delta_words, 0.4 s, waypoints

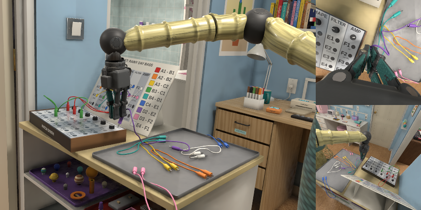R -111 276 1022, 9 99 8, 74 -1 -67, 5. Base. Camera 1217, 2 23 97, 100 -8 0

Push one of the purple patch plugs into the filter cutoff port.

R left 67 down 2 away 13 tipaway 18 ccw 24 tipright 10 close 5 B500500500
